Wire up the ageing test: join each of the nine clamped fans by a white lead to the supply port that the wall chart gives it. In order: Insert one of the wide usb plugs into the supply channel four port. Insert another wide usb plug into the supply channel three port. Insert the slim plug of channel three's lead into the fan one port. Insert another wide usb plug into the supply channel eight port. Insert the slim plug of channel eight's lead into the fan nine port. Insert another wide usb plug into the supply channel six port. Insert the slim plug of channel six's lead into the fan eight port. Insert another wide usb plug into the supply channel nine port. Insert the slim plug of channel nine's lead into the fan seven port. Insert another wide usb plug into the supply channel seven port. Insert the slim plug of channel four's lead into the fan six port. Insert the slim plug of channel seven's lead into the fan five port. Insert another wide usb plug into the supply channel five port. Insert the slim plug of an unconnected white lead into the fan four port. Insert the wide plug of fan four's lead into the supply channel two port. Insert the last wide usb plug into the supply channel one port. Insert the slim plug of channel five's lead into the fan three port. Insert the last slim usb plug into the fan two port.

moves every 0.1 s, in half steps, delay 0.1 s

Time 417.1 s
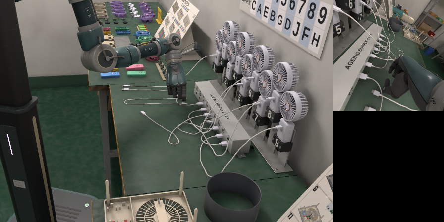C530 R521655542522598500503500400008t518530606i518563608m506544574r490540566l479539560e446605513

R480538548t500501500i500499500m500499500r501500500l500500499
R488536519t501502499i501497499m500499500r500500499
R496524502t500499501i500502501m500500501r500500501l500500501
Rl500500501
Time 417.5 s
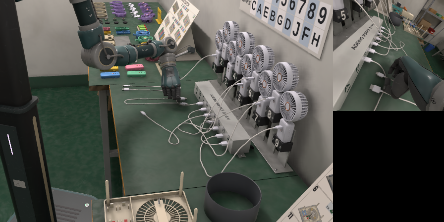C530 R518662551524597500501500400004t518533606i518560607m506543574r490540565l479539559e444606521

hold
hold
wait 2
R496498496
hold
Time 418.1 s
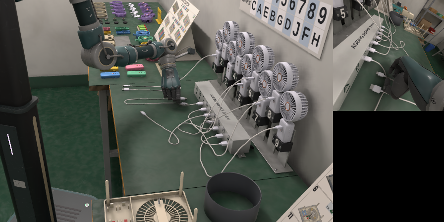C530 R518663551524597501501500400006t518532607i518562608m506543574r490540566l478539560e444606521

hold
hold
R504500498t500499500i499501500
R510500497500498500500
R520500496498494498500t500499500
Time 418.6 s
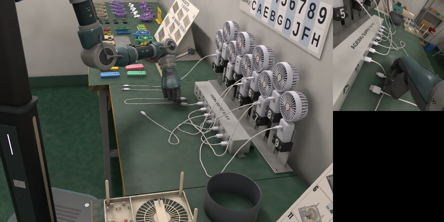C530 R519663550524597501501500400007t518531607i518563608m506543574r490540566l478539560e444606521

R525502494498492498500t500499500
R522502496500494500500
R514500497500496500500
R506498499
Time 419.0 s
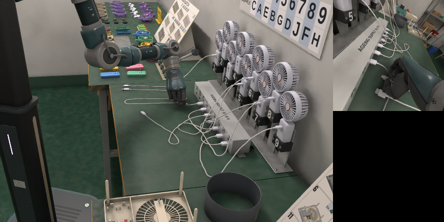C530 R524664550524597501506500400008t518530606i518563608m506543574r490540566l478539560e447605521

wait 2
R498500498
R498504498
R498508500
R498510500
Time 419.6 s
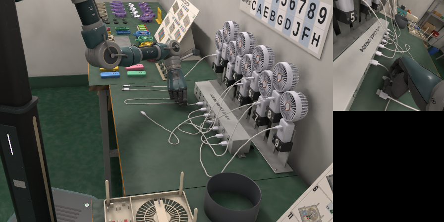C530 R524664550525597501507499400008t518530606i518563608m506543574r490540566l478539560e448605521

R496510500
R496508498
R498508498
R498506498
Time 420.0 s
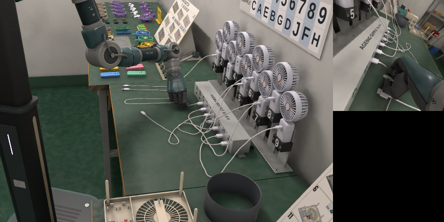C530 R524666550525597501507499400008t518530606i518563608m506543574r490540566l478539560e448605522

R498506500
R498498498i500501500
hold
hold
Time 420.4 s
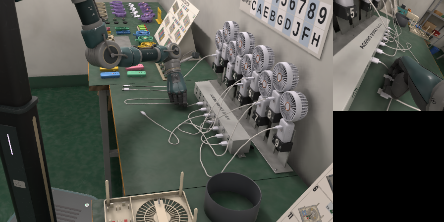C530 R524667550525597501507500400008t518531606i518563608m506543574r490540566l478539560e448605522

hold
hold
hold
R490498499
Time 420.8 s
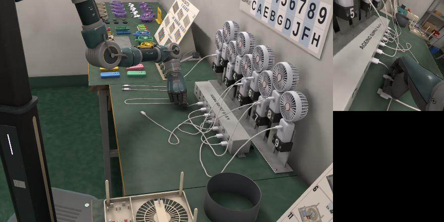C530 R524667550525597501507499400008t518530606i518564608m506543574r490540566l478539560e448605522

R484498499
R482498498
R484498497
R484498499
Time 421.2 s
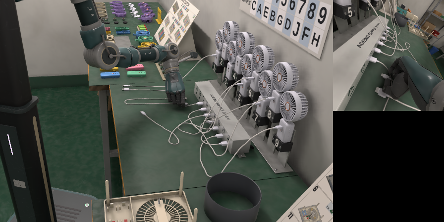C530 R522667550525597501507499400008t518530606i518564608m506543574r490540566l478539560e446605521

R486498499
R490498499
hold
hold
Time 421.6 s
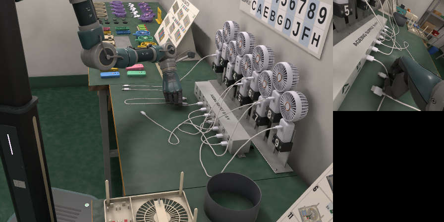C530 R520667549525597501507499400009t518530606i518564608m506543574r490540566l478539560e444606520

hold
hold
R502492498
R506486499
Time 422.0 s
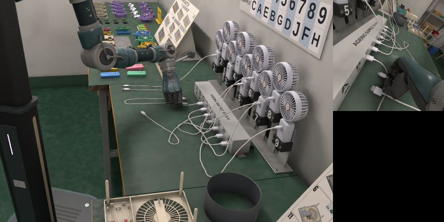C530 R520667549525597501507499400009t518530606i518564608m506543574r490540566l478539560e444606520

R518486502
R530492505502498500500
R532496505
R522498502500498500500
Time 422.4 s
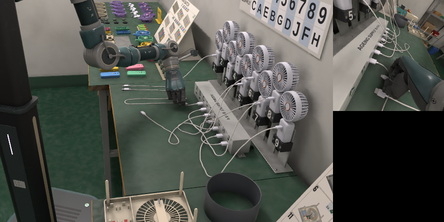C530 R524664550525597502507500400009t518530606i518564608m506543574r490540566l478539560e447605521

R510498501
hold
hold
hold
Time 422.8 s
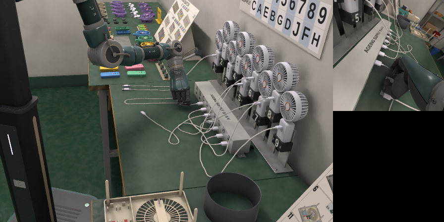C530 R527664550524597502508500400009t518530606i518564608m506543574r490540566l478539560e449604522

R498502498
R498504498
R498506500
R498508500
R496508498
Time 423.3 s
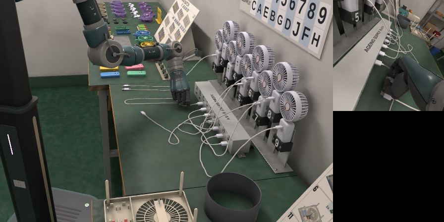C530 R527665550525597502508500400009t518530606i518564608m506543574r490540566l478539560e449604523

R496508498
R498508498i500499500
R498506500
R498498498
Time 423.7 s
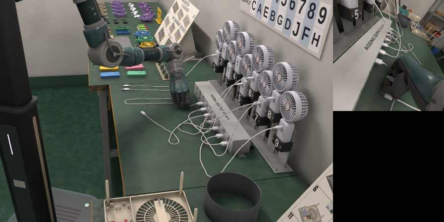C530 R527667550525597502508500400008t518530606i518564608m506543574r490540566l478539560e449604523

hold
hold
R498500500
hold
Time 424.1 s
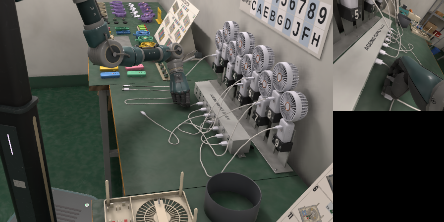C530 R527667550525597502508500400008t518530606i518563608m506543574r490540566l478539560e449604523

hold
R490498499t499500500
R484498497i499500500
R482498496
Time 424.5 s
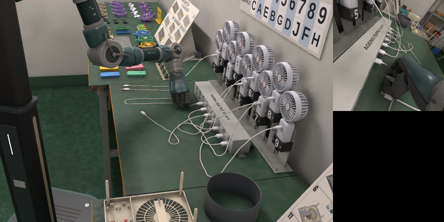C530 R526667550525597502508500400008t518530606i518563608m506543574r490540566l478539560e449604523

R482498496
R484498499
R484498499
R484500497i500501500
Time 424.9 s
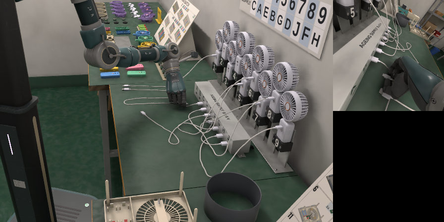C530 R523667550525597502508500400008t517530606i518563608m506543574r490540566l478539560e446605522

R484500495i500501500
R486498497i500499500
R488500497t501500500i500499500
R492500497
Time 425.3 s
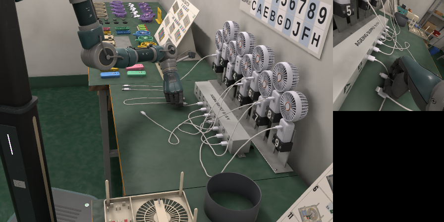C530 R520667550525597502508500400008t517530606i518564608m506543574r490540566l478539560e444606521

hold
hold
Rt499500500
R498498500
R500490500
